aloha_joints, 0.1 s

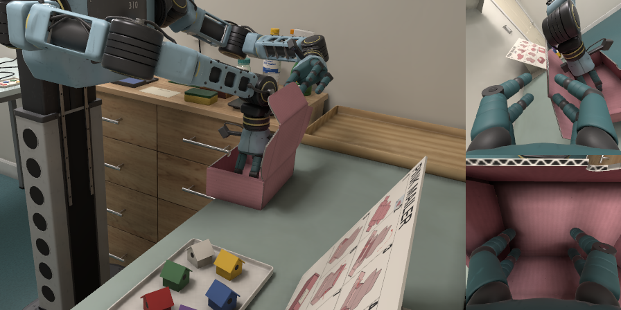R joints 88 3 -110 74 89 -69 -23, 480 38 826, 6 -1 -100, -9 100 -1, 82, tips 18 -50 131, 19 48 132, -19 49 132, -19 -47 132. L joints 32 60 -31 96 133 -57 -23, 525 181 1027, 27 -93 -25, -76 -6 -64, 33, tips 18 24 130, 19 -25 131, -19 -24 130, -19 23 131. Torso joints 682. Base. Camera 903 -867 1313, -44 81 -39, 87 49 5
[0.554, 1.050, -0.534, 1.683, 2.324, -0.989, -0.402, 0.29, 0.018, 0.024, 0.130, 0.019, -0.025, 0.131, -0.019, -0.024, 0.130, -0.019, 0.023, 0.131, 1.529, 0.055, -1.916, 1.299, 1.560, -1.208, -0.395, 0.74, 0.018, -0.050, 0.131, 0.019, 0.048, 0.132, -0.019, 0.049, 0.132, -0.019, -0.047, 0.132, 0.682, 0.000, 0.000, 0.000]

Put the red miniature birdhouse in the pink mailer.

[0.583, 1.065, -0.502, 1.629, 2.316, -1.134, -0.533, 0.29, 0.018, 0.024, 0.131, 0.019, -0.025, 0.131, -0.019, -0.024, 0.131, -0.019, 0.024, 0.131, 1.515, 0.039, -1.907, 1.223, 1.569, -1.212, -0.454, 0.77, 0.018, -0.051, 0.131, 0.019, 0.052, 0.131, -0.019, 0.051, 0.131, -0.019, -0.052, 0.131, 0.682, 0.000, 0.000, 0.000]
